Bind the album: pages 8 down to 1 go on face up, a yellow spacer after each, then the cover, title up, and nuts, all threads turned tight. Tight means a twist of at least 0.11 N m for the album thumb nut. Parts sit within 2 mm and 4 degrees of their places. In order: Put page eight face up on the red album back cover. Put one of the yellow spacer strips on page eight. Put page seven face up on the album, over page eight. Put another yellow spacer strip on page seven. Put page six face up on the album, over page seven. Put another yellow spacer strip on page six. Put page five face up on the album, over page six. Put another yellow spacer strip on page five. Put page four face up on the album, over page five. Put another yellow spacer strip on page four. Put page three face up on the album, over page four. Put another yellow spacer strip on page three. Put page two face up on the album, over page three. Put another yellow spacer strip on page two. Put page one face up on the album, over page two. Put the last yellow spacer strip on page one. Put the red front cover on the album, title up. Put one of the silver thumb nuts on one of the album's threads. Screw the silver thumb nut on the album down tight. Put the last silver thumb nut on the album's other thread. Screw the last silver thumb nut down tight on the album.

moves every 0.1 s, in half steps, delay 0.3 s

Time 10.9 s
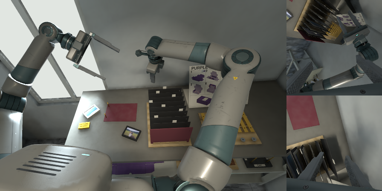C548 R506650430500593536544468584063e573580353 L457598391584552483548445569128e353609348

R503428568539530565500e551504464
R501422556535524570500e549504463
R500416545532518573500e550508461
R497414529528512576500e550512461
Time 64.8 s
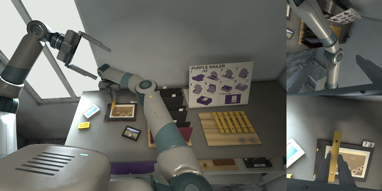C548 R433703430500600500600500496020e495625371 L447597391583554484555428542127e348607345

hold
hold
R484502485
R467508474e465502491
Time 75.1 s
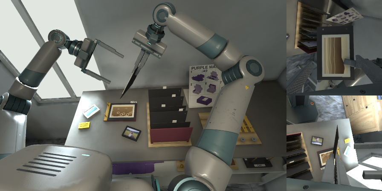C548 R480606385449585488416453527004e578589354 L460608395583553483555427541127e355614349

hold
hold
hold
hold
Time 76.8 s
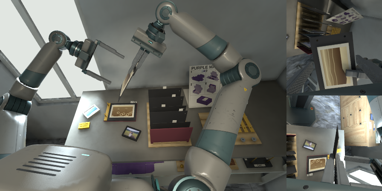C548 R478603381445581482417447517004e578591354 L461610394583553484555427540127e355615349

L524514492
L511506494
hold
L500500496500500500474
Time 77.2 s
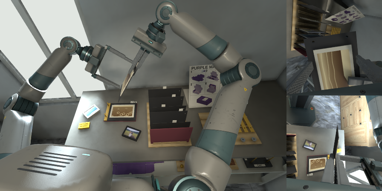C548 R478603381445581482417447517004e578591354 L471616393583553484555426540127e359619351

hold
hold
hold
hold
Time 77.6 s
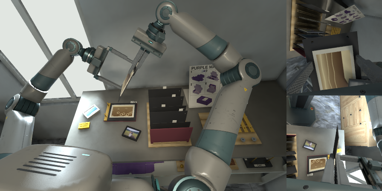C548 R478603381445581482417447517004e578591354 L472617393583553484554426540114e360619352

hold
R497498497502500501522
hold
R499498497
hold
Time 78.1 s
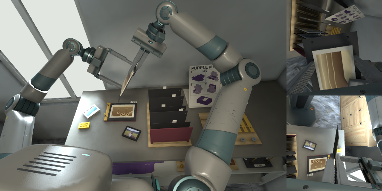C548 R478603381445581482417447517005e578591354 L472617393584553484554426540114e360619352

R509486499 L491508496
R524466505498500499500 L479530494499498502500e478514489
R553456512494514498500 L465562501496488511500
R586466523487538495500 L453594516489472523500
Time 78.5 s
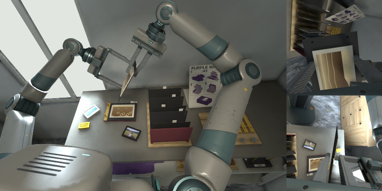C548 R478603381444581483417447517026e578591354 L472617393583553484555427540114e360619352

R616500528480568492500 L447622535483456538500
R636540532474592490500e608518418 L446642550478442551500e477476489
R644576529468606488500 L445654558474434561500e494462498
R642600526467612487500 L441658563472430564500e518456509
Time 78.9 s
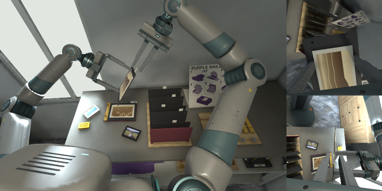C548 R489598384444582487420450532026e584590350 L466630395579560490556434550114e354621349

R636614521467612487500 L435658562472428564500e539462520
R628622518468608488500 L431658561472428564500e560468528
R625626515468604488500 L430654558474428565500
R622630512470598488500 L430652556474428565500
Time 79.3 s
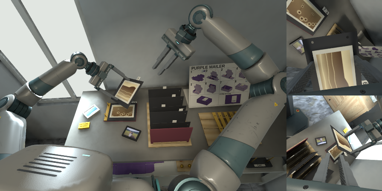C548 R509609388446584503445462574026e598593338 L459652403560580503552458574114e353617348

R621632509471594486500 L435644550476434561500
R623634505473592487500 L445636543479442554500
R621634503473590487500 L456624530483454543500
R620634500475590488500e531534448 L469610518489468528500e579544523
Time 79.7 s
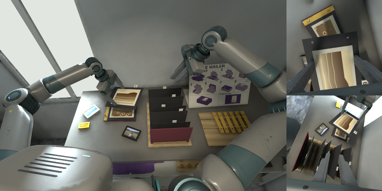C548 R531632391458589517499481598026e612603321 L447679414522597506525489596114e368613354

R619632497475588488500 L479594509493482517500
R620632496475588488500 L486584503
R621632492474588490500 L492564499
R623632493474588490500 L496540499500498500500
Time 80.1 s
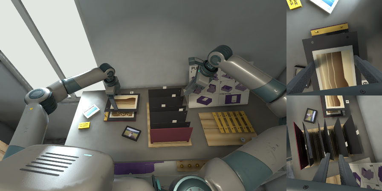C548 R548651392471594520540493591026e617608314 L442696418503600501506499600114e379618358

R625630489474588490500
R625626487473588487500
R628622486475584488500
R631620485478576489500
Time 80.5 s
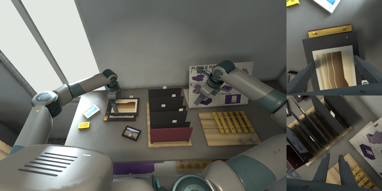C548 R567672391485598516578501563026e620613307 L441706419500600500504500600114e382624358

R629616484482564491500
R625612483486552492500e501516503
R603604485490538494500
R569592488493524495500
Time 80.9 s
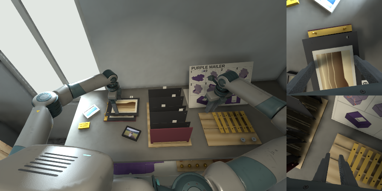C548 R587692389496600506597503523026e621617305 L441706419500600500504500600114e382624358

R535570492
R513542494
R503516497501502498500
hold
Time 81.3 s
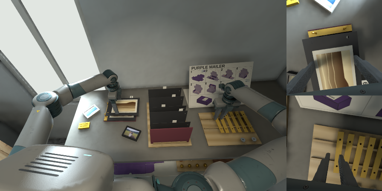C548 R603709387499600500600501502026e621619305 L441706419500600500504500600114e382624358

R499498497
hold
hold
hold
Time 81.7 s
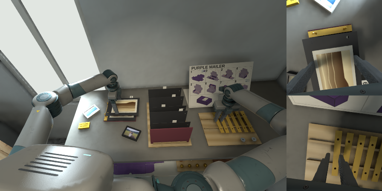C548 R604713387500600500600500501026e621620306 L441706419500600500504500600114e382624358

hold
R498496499
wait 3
L477502498501500503500
L460506499
R497496497 L453508499
L462510498
L480510496
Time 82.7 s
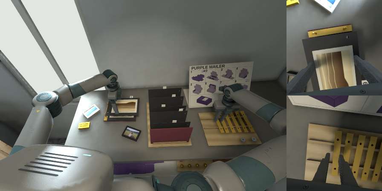C548 R604713387500600500600500501026e620621306 L441707419500600500504500600114e382624358

L491510496
L497510497
L496514499
L496524499
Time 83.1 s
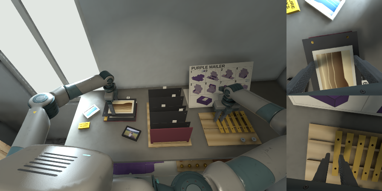C548 R604713387500600500600500501026e620620306 L434709419499600500504500600114e378626357

L496538499e514520501
L499548497
L499552497
L499538497
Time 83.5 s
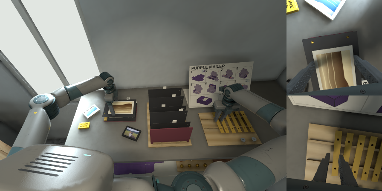C548 R604713387500600500600500501026e621620306 L434712419499600500504500600114e378628357

hold
hold
hold
hold
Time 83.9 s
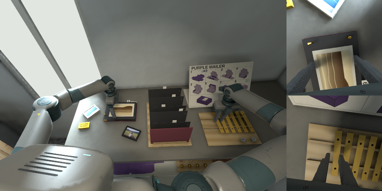C548 R604713387500600500600500501026e620620306 L434719419499600500504500600114e379631357

L499498497500500500510
L499498497500500500509
hold
hold
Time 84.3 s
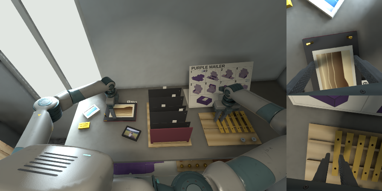C548 R604713387500600500600500501026e620620306 L434720419499600500504500600114e379631357

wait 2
R504490500500494500500
R510486502500488500500
R510486502500488500500
R506490500
R503494499
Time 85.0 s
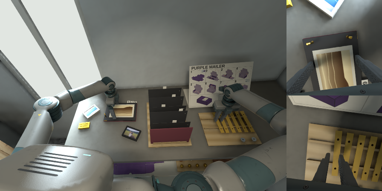C548 R604713387500600500600500501026e620620306 L434720419499600500504500600123e380631357

hold
hold
hold
R499512497
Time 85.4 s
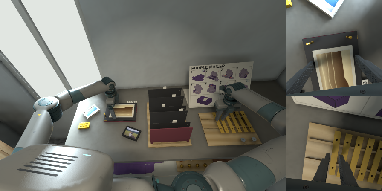C548 R606711387499600500600501506026e621620306 L434720419499600500504500600123e380631357

R498528499501500498500
R496536499
R496534499
R496528499
R499522497
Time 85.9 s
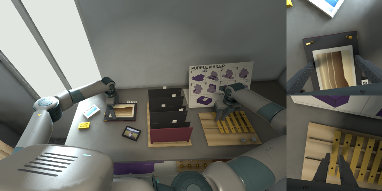C548 R606713387500600500600500506026e620621307 L434720419499600500504500600123e380631357

R499514497
hold
R499502497
R499502497500500500474
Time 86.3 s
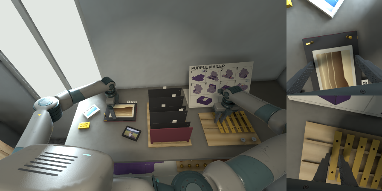C548 R606718388500600500600500506026e620622308 L434720419499600500504500600123e380631357

hold
hold
hold
hold
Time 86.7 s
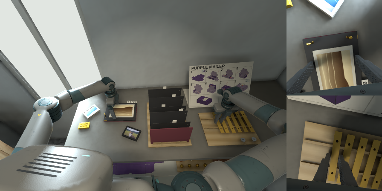C548 R605719388500600500600500506000e620622308 L434720419499600500504500600123e380631357

hold
R499500497
R499496497
R495496496
R491496496
R491498496
R493500497
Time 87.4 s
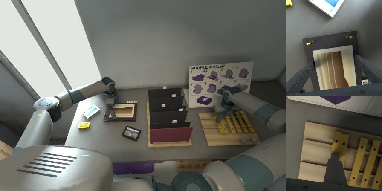C548 R605719388500600500600500506000e620622308 L434720419499600500504500600123e380631357

R494504498
R494506498
R493508497
R488508497
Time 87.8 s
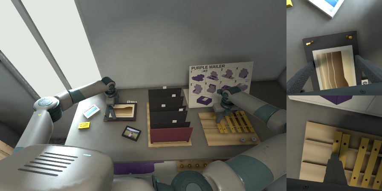C548 R605719388500600500600500506000e620622308 L434720419499600500504500600123e380631357

R482508497
R475508497
R472508495
R472506495
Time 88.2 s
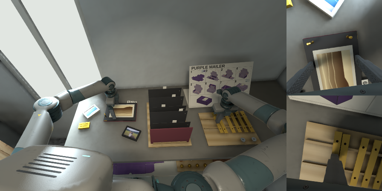C548 R604719388501600500600499506000e620622308 L434720419499600500504500600123e380631357

R478500496
R487492495501500503518
R495480496
R501468496502500501517
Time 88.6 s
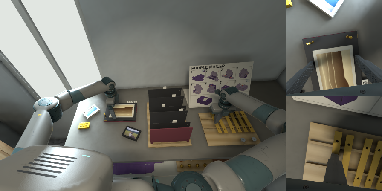C548 R601719387501600500600499506000e619622309 L434720419499600500504500600123e380631357

R505462498
R505466498
R503478499
R500486500
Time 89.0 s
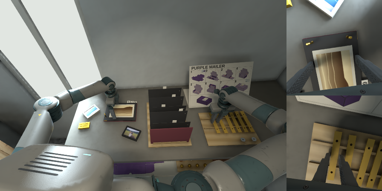C548 R600717387500600501600500506026e620622308 L434720419499600500504500600123e380631357

hold
hold
hold
hold
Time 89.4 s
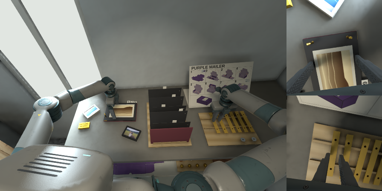C548 R601713387500600501600500507026e620621307 L434720419499600500504500600123e380631357

R495510496
R493522497498502499500 L499498497
R493528497
R494528498
R496524499
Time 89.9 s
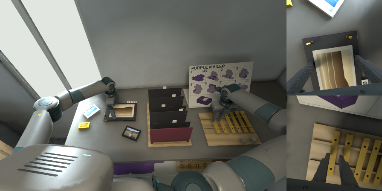C548 R601713387500600501600500506026e620621307 L434720419499600500504500600123e380631357

R499522497e494498515
R499514497e495496513
Re496496511
hold
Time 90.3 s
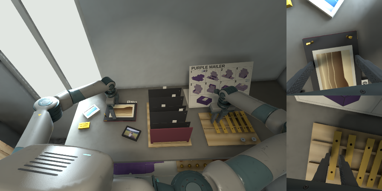C548 R600719387500600500600500506026e619622309 L434720419499600500504500600123e380631357

R497496497500500500474
hold
R499496497
hold
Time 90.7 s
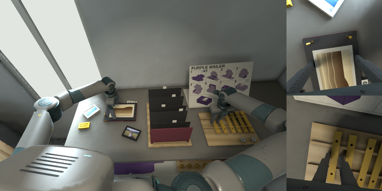C548 R600720387500600500600500506020e619622309 L434720419499600500504500600123e379632357

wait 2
R496474499 L499472497
R494446498 L499446497
R480414501 L499414497e493450502
R464392503500502500500 L500394496501504498500e490440503
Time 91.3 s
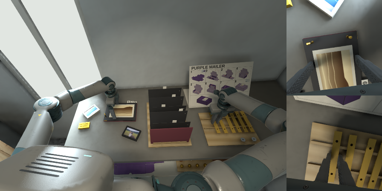C548 R600720387500600500600500506020e619622309 L434720419499600500504500600123e379631357

R441376509 L503378488504512491500e467434496
R421368514500502500500e490478526 L507368481507522481500e443436486
R402368519500502500500e490486524 L514356471512532470500e417440476
R386374522e474476556 L518346464517540464500e404448465
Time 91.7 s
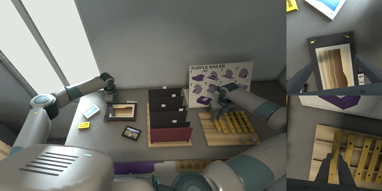C548 R598710387500600500600500505020e620619308 L434709419499600501504499600123e378625357

R375386524499504502500 L522340459519544458500e405454463
R365396526 L524336456518548455500
R360410529 L524336456518548455500
R353422530498502499500 L525334454518550455503
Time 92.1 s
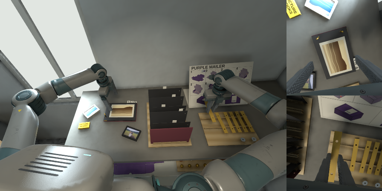C548 R582687391500600501600500504020e617614314 L437685415515599506521491597123e362613352

R348432532500502500500e426462602 L523332453518550455500e445486470
R343442533500504500500e416462604 L522332450518550455500e455488474
R340452534e408464603 L522332450518550455500e464490477
R338462535e400470602 L522332449518548453500e477496487
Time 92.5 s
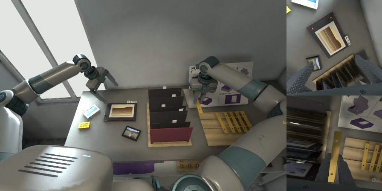C548 R561673396500600500600500502020e608609329 L441660409540592508541474587126e350609346

R335474536500502500500e391476601 L521332448518548453500e487498490
R335484538e384480598 L521332448518548455500e501498498
R333494537e377486594 L518334449518548455500e509496504
R333502535501502503500e371494587 L518342449517546457500e519494512
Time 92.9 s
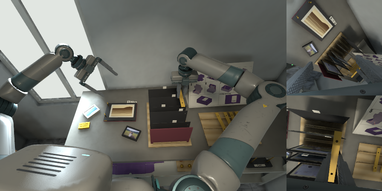C548 R539667402500600500600500501020e598605341 L444637402559581504553458573126e345608343

R335512536501504503500e365500582 L513364456515540463500
R337520537 L510394463511532472500
R339530538 L508432475507520481500
R340540536502502501500
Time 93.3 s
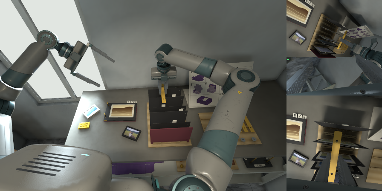C548 R513665408501600499600499500020e580602356 L447611395576564493557438554126e345606343

R342550535
R344560535502502501500e345534544
R351568536502502501500e344540535
R355576535e342544526
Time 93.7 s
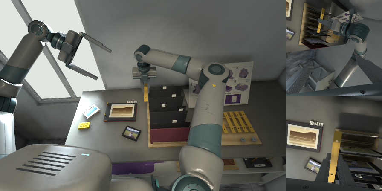C548 R485671416500600499600500498020e552604369 L448597390582555485556428542126e347605344

R360584533
R365592531
R372596531504502501500
R381596530
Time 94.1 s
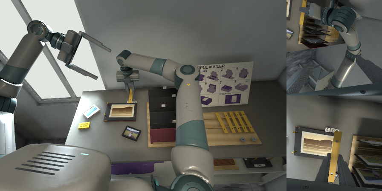C548 R464680421500600499600500497020e534608373 L448597390582554485555428542126e347605344

R402586526
R424568518
R455542510
L503498497
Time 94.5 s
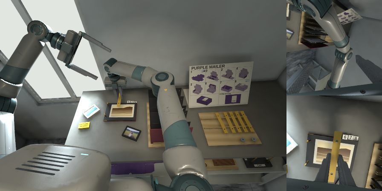C548 R443694427500600499600500496020e510618374 L448597390582554485555428542126e347606344

hold
hold
hold
hold
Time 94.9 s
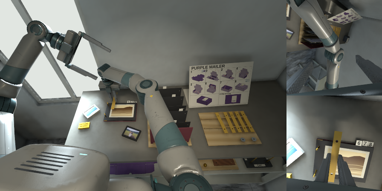C548 R433704430500600500600500496020e495625371 L448597390583554485555428542126e347606344

hold
hold
R506498496 L505498498
R508498497 L507498498
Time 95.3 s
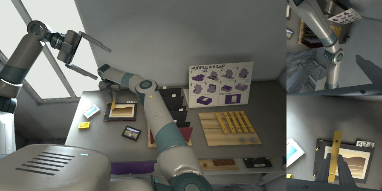C548 R433704430500600500600500496020e495625371 L448597390582554485555428542126e347606344

hold
hold
hold
L503498497
hold
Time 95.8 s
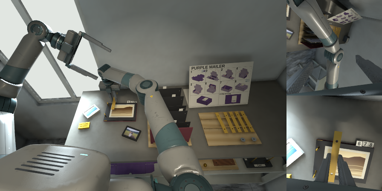C548 R433704430500600500600500496020e496625371 L448597390583554485555428542126e347606345

hold
R482502484
R462510470
R442516456e448510486
R434518450e440512483
R435518453500500500500e436512481
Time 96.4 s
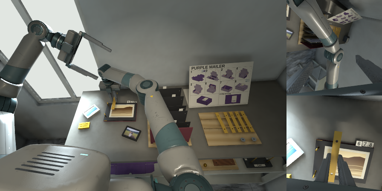C548 R432704429500600500600500496020e495626371 L448597390582554485555428542126e348606345

R443516458
R462516470
R479512481
R494512489
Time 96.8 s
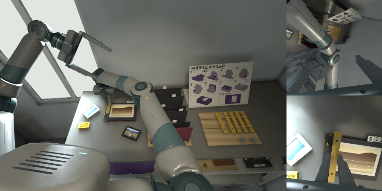C548 R422707422500600500600500496020e487627369 L448597390582554485555428542126e347606345

R500512494
R503518497
R503526497
R503540497
